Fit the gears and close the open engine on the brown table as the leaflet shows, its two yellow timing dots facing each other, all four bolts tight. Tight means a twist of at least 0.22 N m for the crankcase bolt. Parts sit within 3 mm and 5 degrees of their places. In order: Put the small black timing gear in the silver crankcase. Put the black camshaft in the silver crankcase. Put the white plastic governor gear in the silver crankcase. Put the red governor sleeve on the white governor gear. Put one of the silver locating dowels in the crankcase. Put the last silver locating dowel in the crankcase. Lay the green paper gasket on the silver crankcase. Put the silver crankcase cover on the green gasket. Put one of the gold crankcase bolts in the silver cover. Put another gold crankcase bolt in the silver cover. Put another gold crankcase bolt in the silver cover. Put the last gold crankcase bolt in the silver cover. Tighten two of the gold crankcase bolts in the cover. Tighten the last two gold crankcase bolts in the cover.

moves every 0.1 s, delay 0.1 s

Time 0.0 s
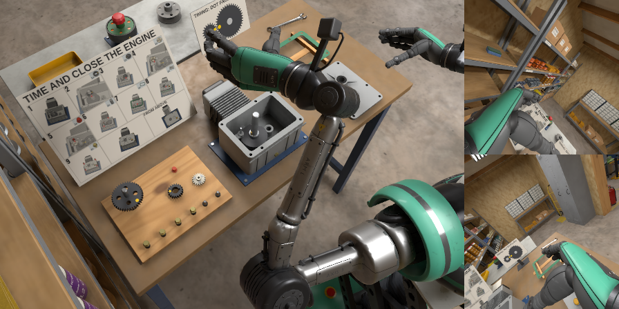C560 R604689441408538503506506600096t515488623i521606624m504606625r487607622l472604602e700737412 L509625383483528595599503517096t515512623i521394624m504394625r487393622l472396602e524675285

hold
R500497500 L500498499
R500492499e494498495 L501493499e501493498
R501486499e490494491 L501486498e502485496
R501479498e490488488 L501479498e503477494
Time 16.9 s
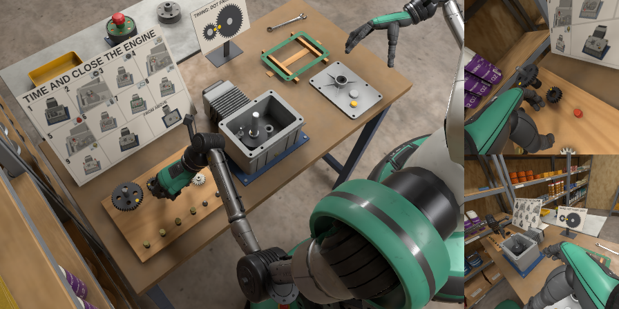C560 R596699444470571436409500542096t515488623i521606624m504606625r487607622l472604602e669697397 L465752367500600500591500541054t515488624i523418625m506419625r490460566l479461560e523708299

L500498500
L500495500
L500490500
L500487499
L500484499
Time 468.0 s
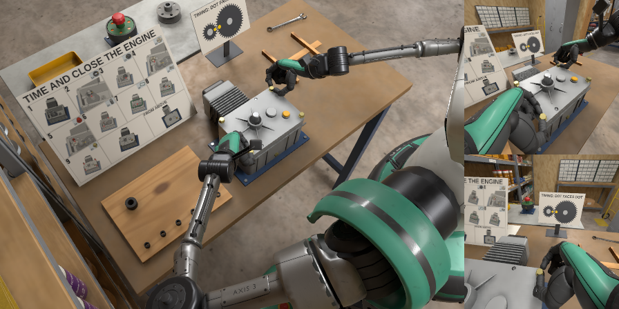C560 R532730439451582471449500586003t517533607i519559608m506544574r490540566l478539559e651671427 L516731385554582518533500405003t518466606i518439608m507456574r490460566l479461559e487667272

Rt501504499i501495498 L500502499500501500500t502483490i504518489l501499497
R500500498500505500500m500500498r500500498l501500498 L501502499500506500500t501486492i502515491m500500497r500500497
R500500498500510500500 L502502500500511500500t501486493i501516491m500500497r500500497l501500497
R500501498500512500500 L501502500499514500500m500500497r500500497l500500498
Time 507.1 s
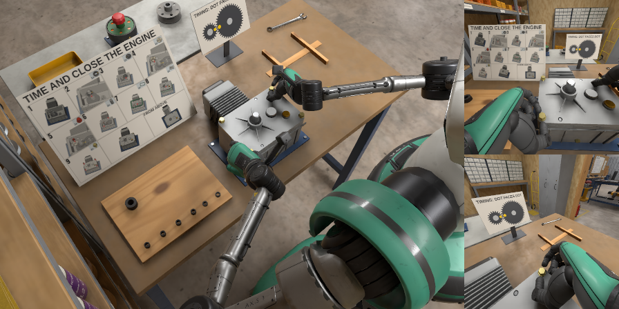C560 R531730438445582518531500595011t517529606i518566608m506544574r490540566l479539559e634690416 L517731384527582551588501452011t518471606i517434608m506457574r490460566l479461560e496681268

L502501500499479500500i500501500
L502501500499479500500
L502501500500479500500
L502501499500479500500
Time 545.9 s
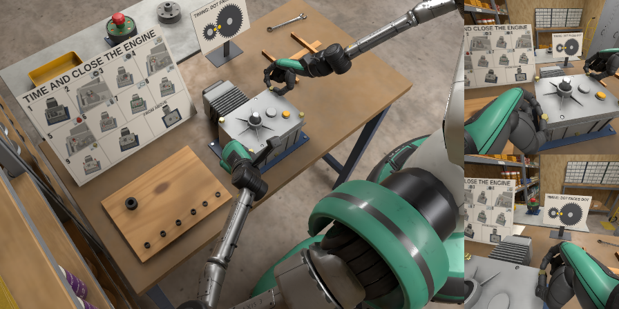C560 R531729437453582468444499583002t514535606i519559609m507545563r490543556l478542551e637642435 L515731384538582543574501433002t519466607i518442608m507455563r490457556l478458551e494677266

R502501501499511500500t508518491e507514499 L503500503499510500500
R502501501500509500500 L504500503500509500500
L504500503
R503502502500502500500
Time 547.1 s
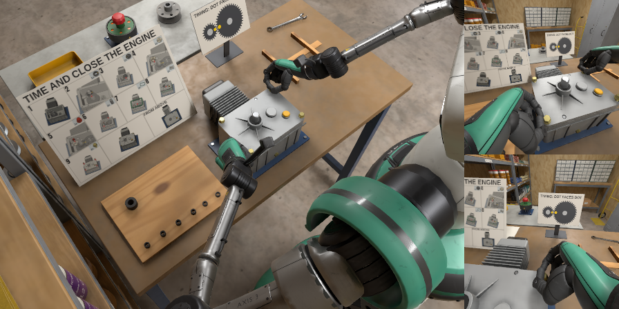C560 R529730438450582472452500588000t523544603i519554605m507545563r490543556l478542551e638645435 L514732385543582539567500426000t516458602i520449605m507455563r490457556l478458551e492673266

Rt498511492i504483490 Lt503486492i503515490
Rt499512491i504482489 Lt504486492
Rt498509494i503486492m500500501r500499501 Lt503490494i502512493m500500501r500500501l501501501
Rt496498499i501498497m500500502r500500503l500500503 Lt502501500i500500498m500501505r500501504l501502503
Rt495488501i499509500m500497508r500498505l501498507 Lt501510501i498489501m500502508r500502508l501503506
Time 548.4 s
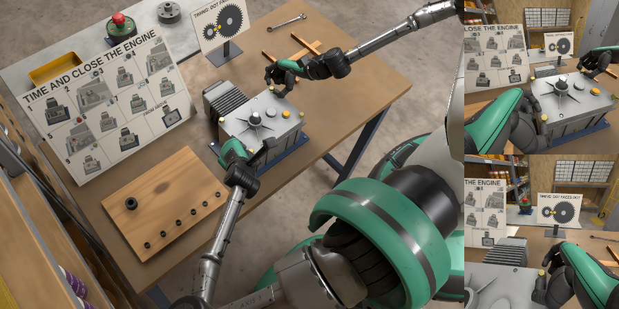C560 R531730438450582473453500588012t517528607i517566608m507544574r490540566l479539560e639645434 L515731385543582539567501426012t517472607i518434608m506457574r490459565l478461559e492674266

hold
hold
R501502502500493500500 L504500503500504500500
R502503502500485500500 L508501505499509500500
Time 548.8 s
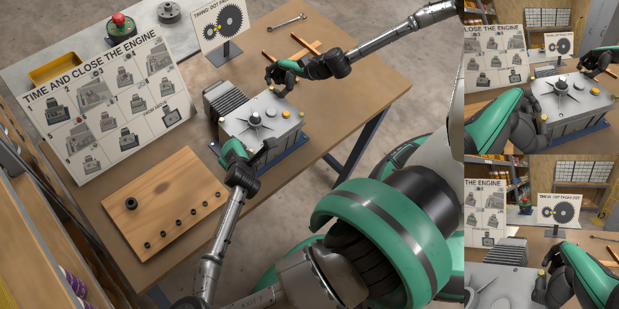C560 R531729438450582472452500588012t518528607i517566608m507544574r490540566l479539560e638645434 L516731384543582539567501425011t517472607i518434608m506457574r490460566l478461559e492674266

R501502503500481500500 L507501504499511500500
R500501502500481500500 L503500502499511500500
R499500501500481500500
R500500501499480500500 L500500500500503500500
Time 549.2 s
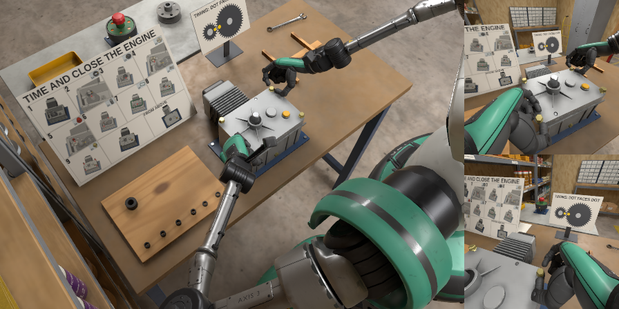C560 R532730438460582459429500570012t518528607i517566608m507544574r490540566l479539560e636641435 L518731386548582531555500416011t517472607i518434608m506457574r490460566l478461559e490672269

R499499501499480500500
R499499501500481500500
R499499501500481500500 Li499501500
R499499501500481500500e485504499 Le500500499
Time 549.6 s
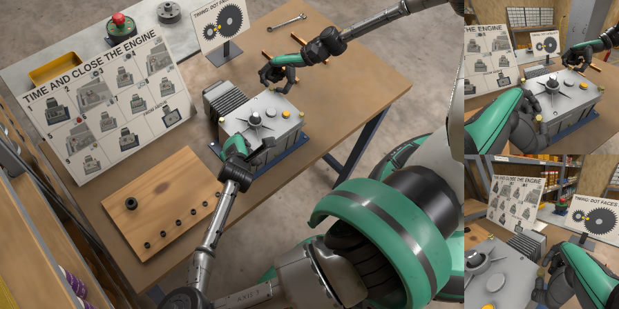C560 R532730438472582450412500548012t518528607i517566608m507544574r490540566l479539560e628638434 L518731386548582531554500416011t517472607i518434608m506457574r490460566l478461559e490671269

R499499501500481500500
R499500500500481500500e487512498
R499500500500480500500e487515497
R499500500500482500500
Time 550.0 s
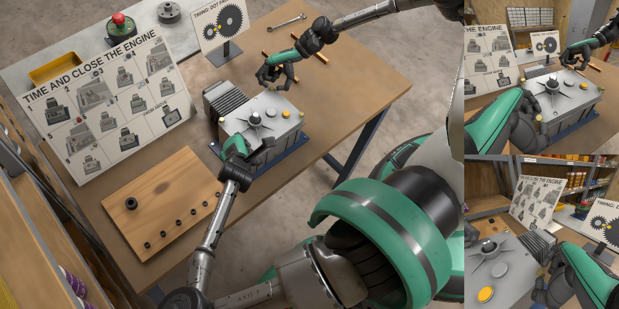C560 R532730438485582445404500526012t518528607i517566608m507544574r490540566l479539560e624641433 L518731386548582531554500416011t517472607i517435608m506457574r490460566l478461559e490671269

R499500500500488500500
hold
hold
hold
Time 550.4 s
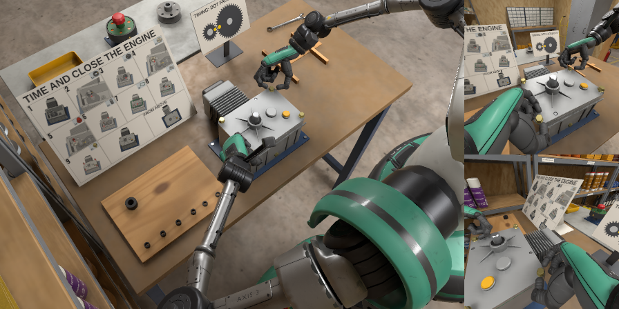C560 R532730438493582443401500512012t518528607i517566608m507544574r490540566l479539560e620645432 L518731386548582531554500416011t517472607i517435608m506457574r490460566l478461559e490671269

Rt500505500i501495500 Lt500495499i500505500
hold
Ri501495500 Lt500496500i500505500
Ri501495500 Li500505500
Rt500501500i500497500 Lt500502500i500505500
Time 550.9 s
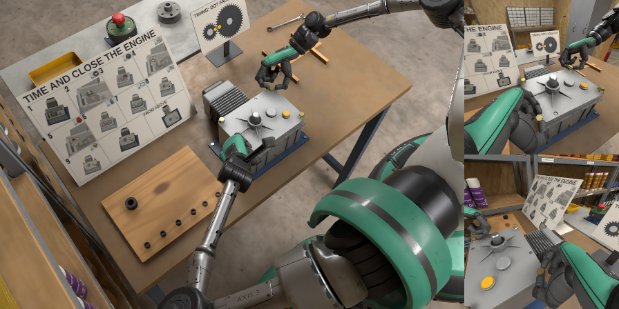C560 R532730438493582443401500512004t518533607i519560608m507544574r490540566l479539560e620645432 L518731386548582531554500416004t517467607i518440608m506457574r490460566l478461559e490671269

Rt500502500i500500499 Li500501500
Rt500503500 Lt501494497i501506496m500500498r500500499l501500499
Rt500501500i500499500 Lt502486493i503512492m500500497r500500497l501499497
Rt500502498i500494498m500500499r500500499l500500499 Lt502483491i504517489m500500497
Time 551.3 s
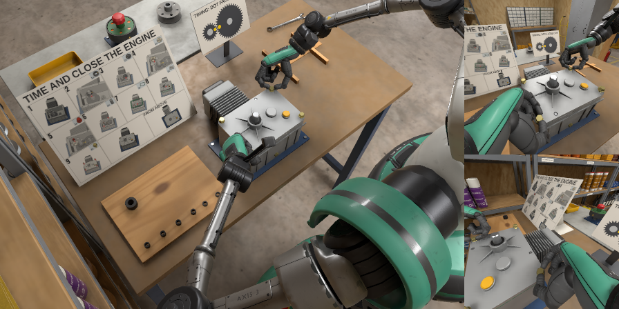C560 R532730438493582443401500512002t518535607i518560608m507544574r490540566l479539560e620645432 L518731386548582531554500416003t518467606i518441607m506457573r490460565l479461559e490671269

Rt500502498i501493498m500500497r500500497l500500498 Lm500500497r500500497l501500497
Ri501494497l501500497 Lt501486493i502515491m500500497r500500497l500500498
Rm500500497r500500497 Lt501488494i502511495m500500497l500500498
Rt500503499i501493497m500500497r500501498l500501498 Lt501487493i502512494m500500497r500500497l500499498
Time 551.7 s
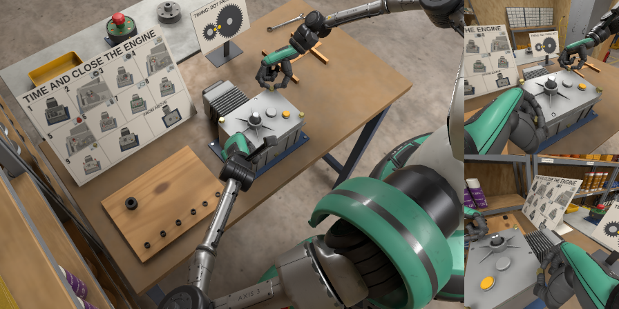C560 R532730438493582443401500512002t518535605i518560608m507544571r490540563l479539557e620645432 L519731386548582531554500416000t519460603i520449604m506456569r490460561l479460555e490672270

Ri501493496 Lt498501503i499500504m500500506r500500505l500501505
Rt501504498i502492496r500501499l500501499 Lt498499502
Rt501505498 Lt498498502
Ri502491495 Lt499496501
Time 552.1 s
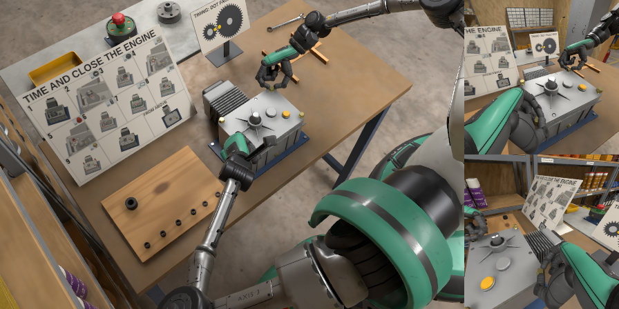C560 R532730438493582443401500513001t518535606i518560609m507544569r490541561l479540555e620645432 L519730386548582531554500416000t518461606i519449607m506457574r490460565l479461559e490671270

Rt500506497i501490494m500500499 Lt500494497i501505498m500500499r500500499l500499499
Rr500500499l500500499 Lt501487491i502511493m500500497r500500497l501500497
Rt501507497i502489494 Lt502482487i504517488l501500497
Ri502488493 Lm500500497r500500497l501499497
Rt501508496m500500499 Lm500500497r500500497l501499497
Lm500500497r500500497
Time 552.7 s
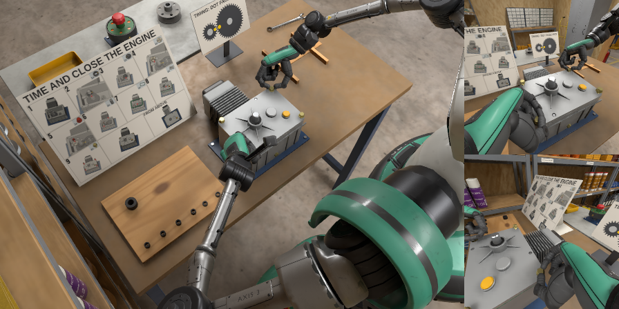C560 R532730438493582443401500513001t517535606i518560608m507544568r490541560l478540554e620645432 L519730386548582531554500416000t519459606i520450607m506457571r490460563l479461556e490671269

Rt501509496i503487492r499501499l500500499 Lm500500497r500500497l500500498
Rt501510495i503486491m500500499 Lm500500497r500499497l500500498
Lm500500497l500500498
Lm500500497r500499498l500499498
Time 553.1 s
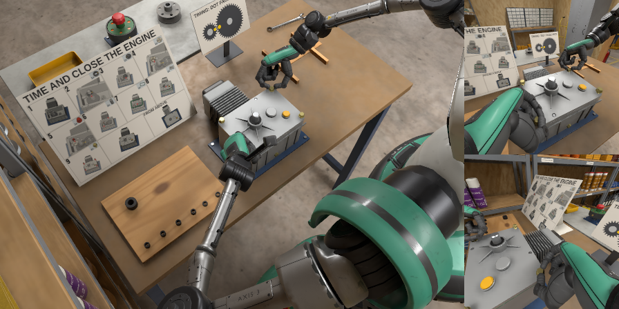C560 R532730438493582443401500513001t518535606i521560609m507544566r490542559l478540554e620645432 L519730386548582531554500416000t519459606i520450607m506456567r490460558l479460553e490671269

Rt501512494i500484490m500500499r500500499l501501499 Lt502482488m500500497
Lm500499498r499499499
Rt502513493i501483489m500501499r500501498 Ll500499499
L498505498m500499499r499499499
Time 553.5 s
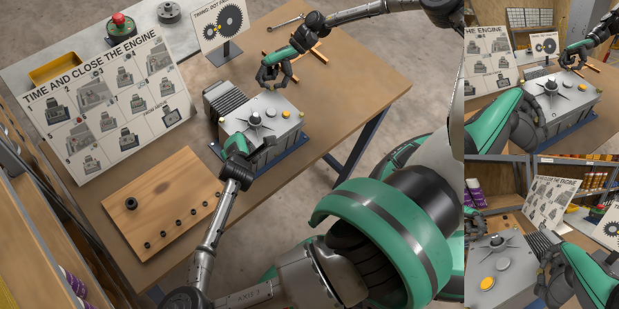C560 R532730438493582443401500513001t517536606i519560609m507544565r490542558l479541553e620645432 L519730386548582531554501416000t519459606i520450607m507456563r490459557l479459551e490671269

Rt503514492i503482488m500500499l500500499 Lr500499499
Lr500499499
Rt504515491m500500499r500500499
Rt503516491i503481487 Lr500499500
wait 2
R501501498500505499500e511501502 L498505498499505500500
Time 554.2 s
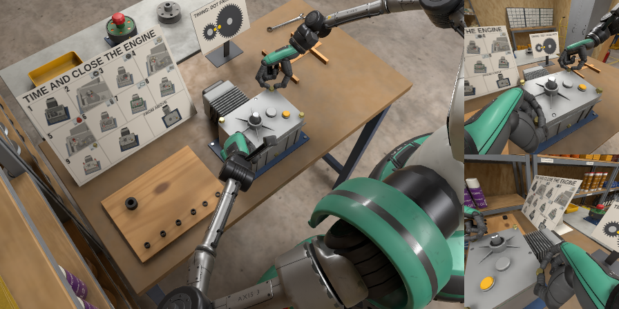C560 R532730438493582443401500513002t517536606i519560609m507545564r490542557l478541552e620645432 L519730386548582531554501416000t519459606i520450607m507455563r490457556l478458551e490671269

R502501498500511499500 L498505498499510500500
R502501498500513500500t503516491i503481486m500500499r500501499l500501499 L497505499499513500500
R502501499500513500500 L497505499500514500500
R501501499500514500500 L497505499500514500500
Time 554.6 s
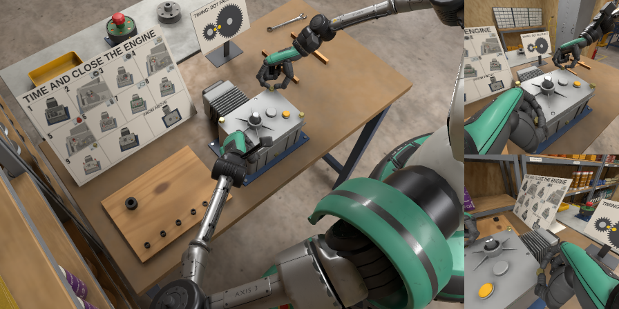C560 R532730438485582445403500526001t516536606i519560609m507545563r490543556l478542551e625644433 L519730386552582524542500409000t519459606i519450607m507455563r490457556l478458551e488669271

R501501498500514500500 L497505499499514500500
R501501498500514500500 L496505499499514500500
R501501498500513500500 L496505499499513500500
R501501499500508500500 L496505499500508500500
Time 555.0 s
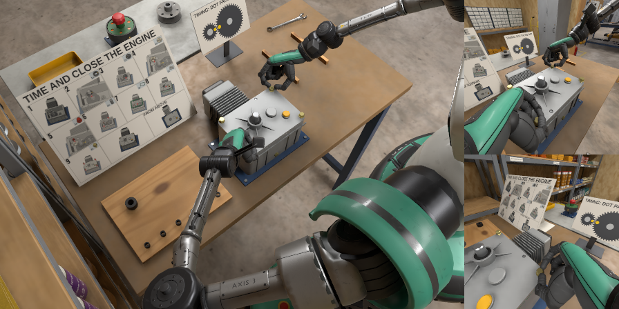C560 R532730438474582449411500546001t516536605i519559608m507545563r490543556l478542551e630641434 L519730386555582512522500402000t519459606i520450607m507455562r490457556l478458551e486666276

hold
hold
hold
R500502498500506500500 L496505499499506500500
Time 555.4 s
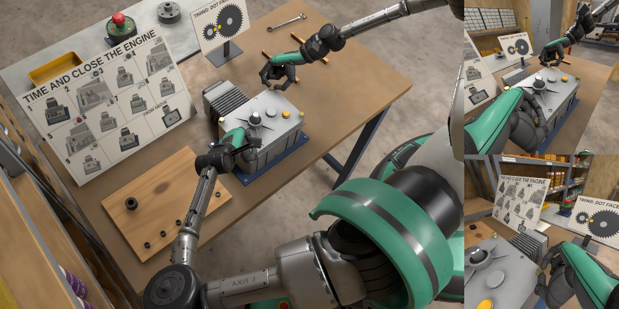C560 R532730439472582450412500548001t516536606i519559608m507545563r490543556l478542551e631641434 L519730386556582511519501402000t519459606i520450607m507455562r490457556l478458551e486666277

R500502498500511500500 L496505500499511500500
R500502498500510499500 L496505500500509499500
Rt505515492
hold
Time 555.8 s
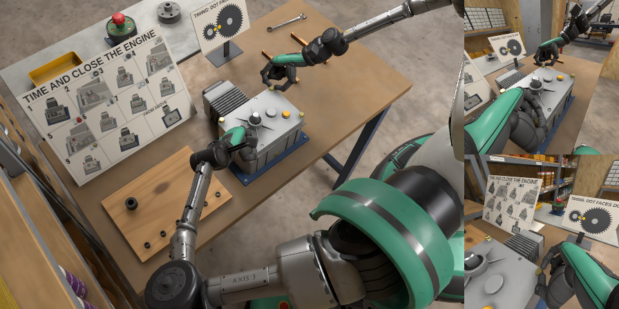C560 R532730439467582454418500558000t516537605i519559608m507545563r490543556l478542551e633640434 L519730386557582505509500400000t519459606i520450607m507455562r490457556l478458551e486667279

R499501498499500500500
hold
hold
R499501498500503500500 L496505499499503500500
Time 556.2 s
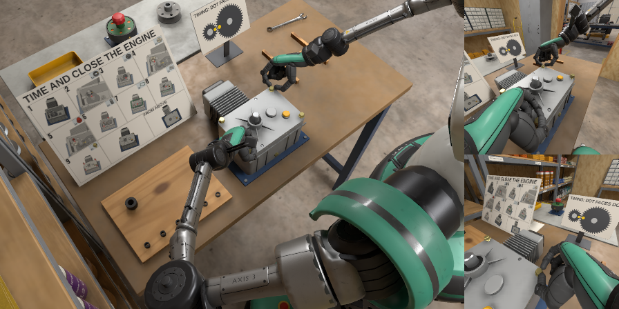C560 R532730439467582453418500558000t516537606i519559608m507545563r490543556l478542551e633640434 L519730386557582505509500400000t519459606i520450607m507455562r490457556l478458551e486667279

R500501498500506500500 L496505499500506500500
R500501497500507499500 L496505500500508500500
R499501497500507499500 L496505500500507500500
hold
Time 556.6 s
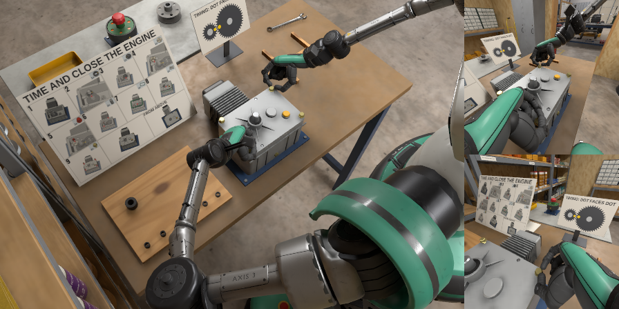C560 R532730439463582457424500565000t517537606i518559608m507545563r490543556l478542551e634639434 L519730386557582500500500400000t520459606i520450607m507455562r490457556l478458551e486668281

L496504499500502500500
hold
hold
R499501497500503500500 L496505500499503500500
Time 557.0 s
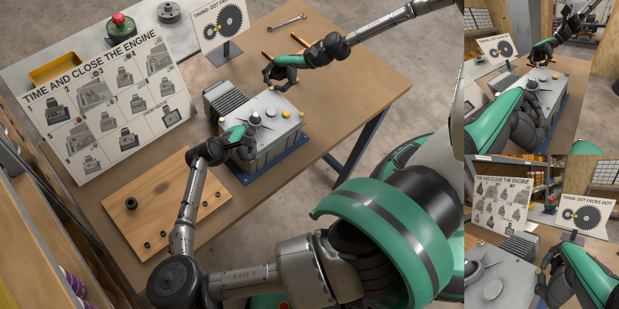C560 R532730439462582457425500566000t517537606i518559608m507545563r490543556l478542551e634639434 L519730385557582499498500400000t520459606i520450607m507455562r490457556l478458551e486668281

R499501497500506500500 L496505500500505500500e500501507
R499501497499508500500 L496504500500507500500
R499501497499507499500 L496504500500507500500
R498501497500505499500 L496504500500505499500
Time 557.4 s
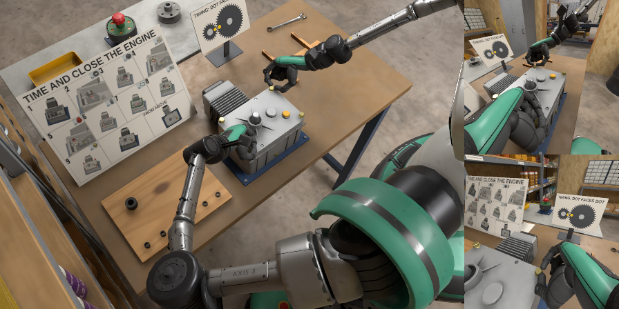C560 R532730439459582460430500572000t517537606i518559608m507545563r490543556l478542551e635639435 L519730385557582495491500400000t520459606i520450607m507455562r490457556l478458551e486668283

hold
R498501498500500500500
hold
hold
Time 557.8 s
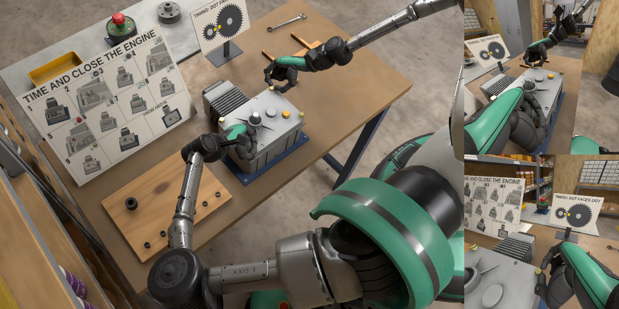C560 R533730439458582461432500573000t517537606i518559608m507545563r490543556l478542551e635639434 L519730385557582493488500401000t520459606i520450607m507455562r490457556l478458551e486669284

R498500500 L498500500
Rt506514492
hold
Rt502517490i502491497
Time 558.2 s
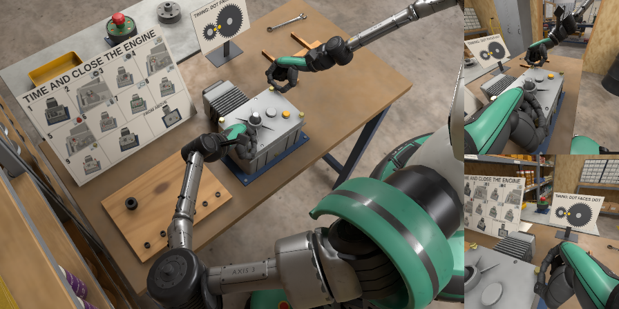C560 R533730439458582461432500573000t519538605i520549602m507545563r490543556l478542551e635639434 L519730385557582493488500401000t519459606i519450607m507455562r490457556l478458551e486669284

Rt501514492i501493499
Rt501512494i501495499l501499501
R497501501t501510495i501496499m500500501r500499501
R499500501t500507497i500498501m500500503r500499502l501499502
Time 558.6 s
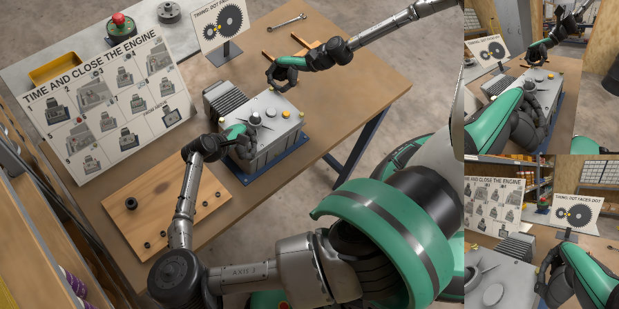C560 R533730439458582461432500573000t518538606i520549604m507545563r490543556l478542551e635639434 L519730385557582493488500401000t519459606i519450607m507455562r490457556l478458551e486669284

Rt500504498i499501502m500499504r500499503l500499503
R498501500m500499504r500499503
Rt500504498i499500501m499499503r500499503l500499503
Rm499500503
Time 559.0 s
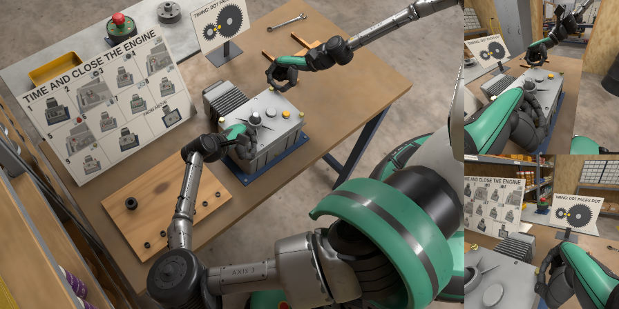C560 R533730439458582461432500573000t518538606i520550605m507543568r490541560l478540555e636639435 L519730385557582493488500401000t519459606i519450607m507455562r490457556l478458551e486669284

Rt501503499i500501502r500500502 Lt501484489i503513490m500500501l500500501
Rt500498500i499507502m500500502r500500502l501500502 Lt499494496i501502496m500500504r500502504
Rt500492501i498513503m500499503r500499503l501499503 Lt498508499i499489500m500501508r500503508l501502505
Rt500491500i498515503m500499503r500499503 Lt498512501i498485501r500502505l501503508
Rt500493500i498513502m500500502r500500502l500500502 L499500501m500500506r500500503
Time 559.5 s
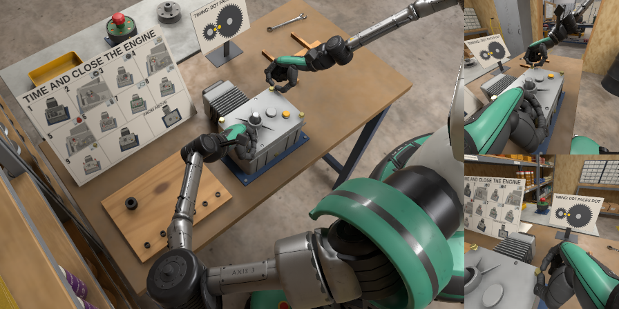C560 R533730439458582461432500573005t518532607i518561607m506542572r490540564l479539558e635639435 L519730385557582493488500401001t519464605i519440607m507456570r490460562l479460556e486669284

Ri499506501m500501502r500500502 Lt498510503m500500505r500500502
Ri500501500 Lt499505500
Rt500499500 Lt500501500r500500502l500500501
Lr500500502
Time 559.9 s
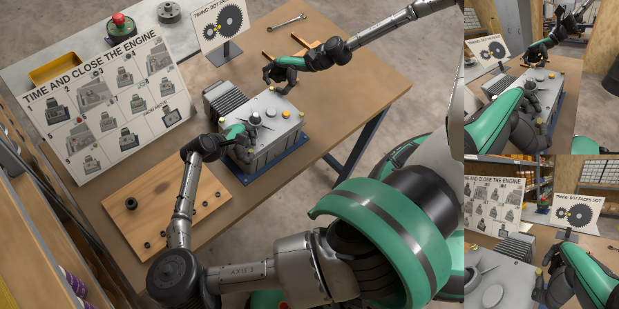C560 R532730439458582461432500573011t518529606i518567608m506543574r490540566l479539559e635639435 L519730385557582493488500401013t517473607i518434608m507456574r490460564l479461559e486669284

Ri500499500 Lt500499500
hold
hold
R497501498500493500500 L495505497500493500500
R494501495500486500500 L491509495499485501500
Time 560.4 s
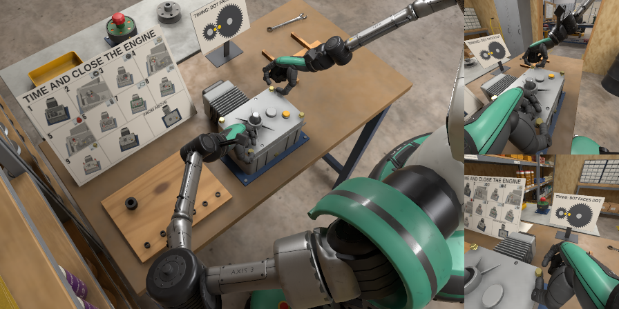C560 R532730438459582460430500571011t518528606i518566608m506543574r490540566l479539560e635639435 L518730386557582495491500400012t517472607i518434608m507456574r490460566l478461560e486669283

R494501496500482500500 L492508495499481501500
R496500498499481500500 L496506496499480500500
R498500501499481500500 L499505497499480499500
R499500501500483500500 L500505498499482499500
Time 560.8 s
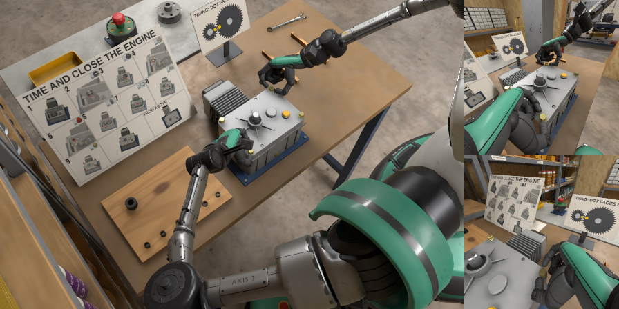C560 R531730437470582451415500553011t518528606i518566608m506543574r490540566l479539560e631640434 L516731385556582508514500401010t518471606i518435607m507456574r490460566l478461560e486667278

R500500502500489500500 L500504498499488500500t499501501i499499502
hold
hold
R499500500 Li499498502
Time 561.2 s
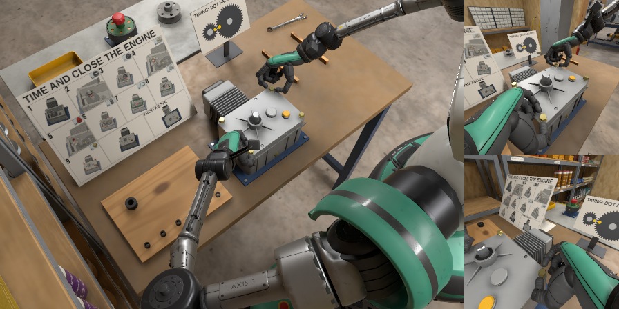C560 R531730437476582448409500542011t518528606i518566608m506543574r490540566l479539560e628641434 L516731385555582516528500404010t518471606i518435607m507456574r490460566l478461560e486665275

Lt499502501i498498502
hold
Li498497502
Lt499502501
hold
R498500500
hold
Li498497502
Li498496502
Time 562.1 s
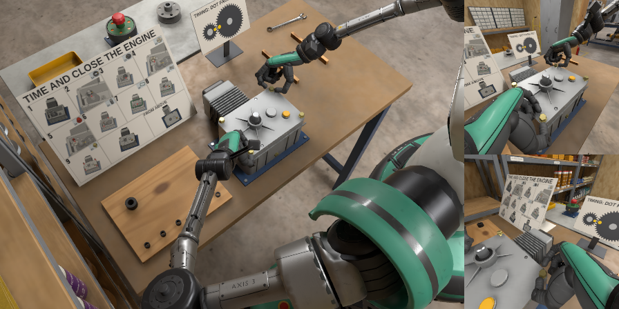C560 R531730437476582448409500542011t518528606i518566608m506543574r490540566l479539560e628641434 L516731385555582516528500404011t517472606i518435607m507456574r490460566l478461560e486664275

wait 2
R501500502 L500504499499500499500
R502499503 L501503499i498496503
hold
Lt499501501
L501503500t500499500
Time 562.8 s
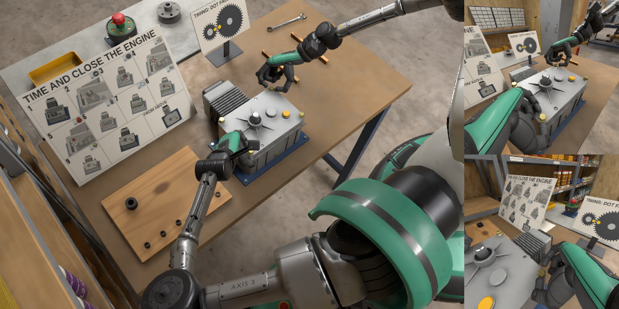C560 R531730438476582448409500542011t518528606i518566608m506543574r490540566l479539560e629641434 L516731385555582516528500404013t517473607i517434608m507456574r490460566l478461560e486664274

hold
Lt501499499
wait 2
R501500501
hold
Li499497502
hold
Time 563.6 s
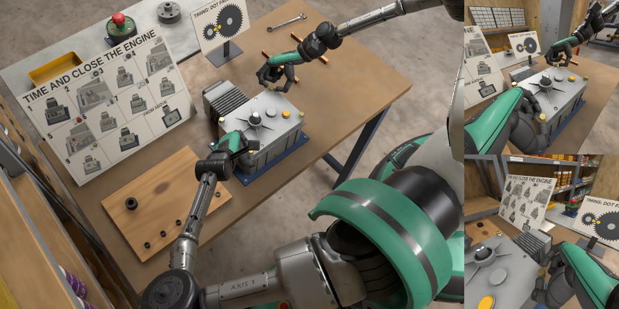C560 R532730438476582448409500542011t518528606i518566608m506543574r490540566l479539560e629641434 L516731385555582516528500404012t517472606i517434608m507456574r490460566l478461560e486664274

hold
Rt500505500i500495500 Lt500495500i500504500
Li501505500
Ri501495500 Li501505500
Ri501495500 Li500505500
Rt500501500i501495500 Lt500504500i500505500
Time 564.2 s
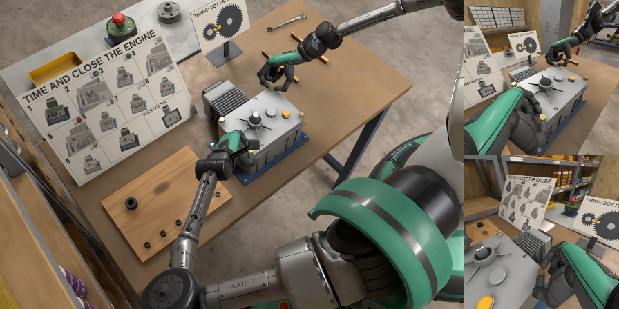C560 R532730438476582448409500542004t518533606i518561608m506543574r490540566l479539560e629641434 L516731385555582516528500404005t518467606i518439608m507456574r490460566l478461560e486664275

Rt500502500i500499500
Rt500503500 Lt500498499i500503499m500500499l500500499
R501500499t500502498i500495497 Lt501488496i502509495m500500497r500500497l501499498
Rt501509495i502488494m500500498r500500497l500500498 Lt502482492i503514491l501500497
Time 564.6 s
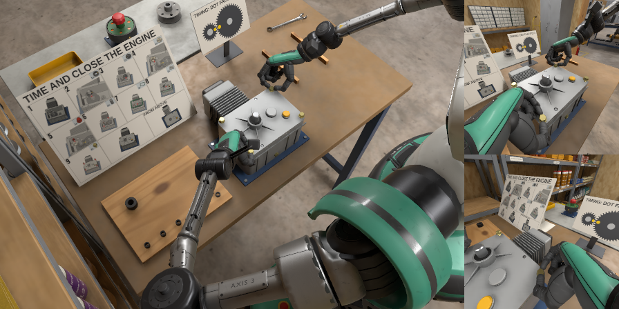C560 R532730438476582448409500542002t518534607i518559608m506543574r490540566l479539560e629641434 L516731385555582516528500404005t518468606i518442607m507456574r490460566l478461559e486665275

Rt502515491i504482489m500500497 Lt502482491i503516490m500500497r500500497l501500497
Rt502516490i504481487m500500497r500500497l501500497 Lt502481490i504518489m500500497r500500497
Rt502518490i504480487m500500497r500500497 Li503517490m500500497r500500497l501500498
R500500498m500500497r500500497l501501498 L502501499m500500497r500500497l500500498
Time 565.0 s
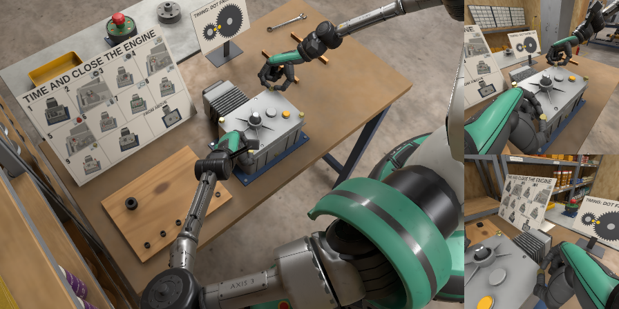C560 R532730438476582448409500542001t518535606i518559609m506543571r490540563l479539557e629641434 L516731385555582516528500404003t518467606i518442607m507456570r490460562l479461556e486664275

Rm500500497r500500497l500500498 L502500499m500500497r500500497l500500498
Rm500500497r500500497l500500498
R500500497500502500500 L502501499500502500500t502482489i504518489m500500497r500499498l500499498
R501500497500511500500m500500497r500501497l500501498 L502501500500511500500
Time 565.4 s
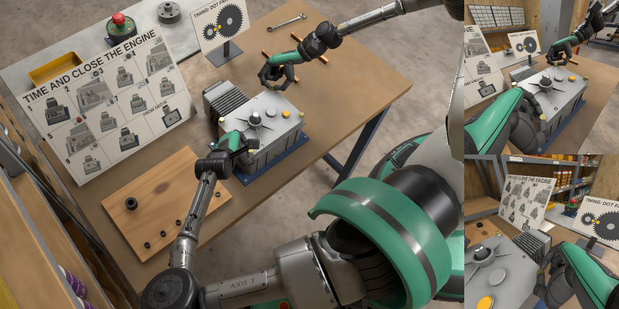C560 R532730438476582448409500542001t518535606i519558609m506544567r490540559l479540554e629641434 L516731385555582515528499404003t517466607i518442608m507456566r490460559l479461554e485664275

R501500497500521500500 L502501500500521500500
R501500497500527500500 L502501501500528500500m500499498r499499499l500499499
R501500497500534501500m500501498r499501499l500501498 L502501501500535500500
R501501497500537500500e516514500 L503500501500538500500
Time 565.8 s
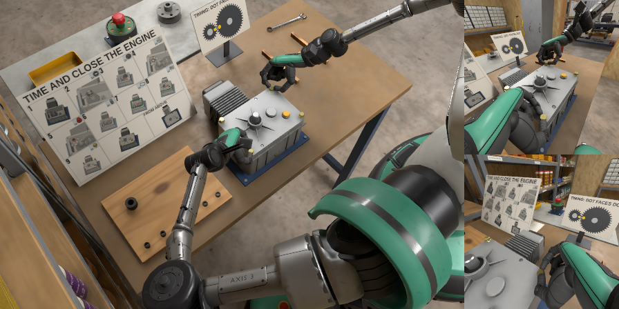C560 R531730438464582455422500562001t516535606i519559610m506544564r490541557l479541552e633639434 L516731385557582502505499400003t519467607i518442607m507456564r490459557l479460552e485666280

R501501498500526500500i504479484m500501499r500501499 L504500500500527499500r500499499l500499499
R501501499500511499500
hold
hold
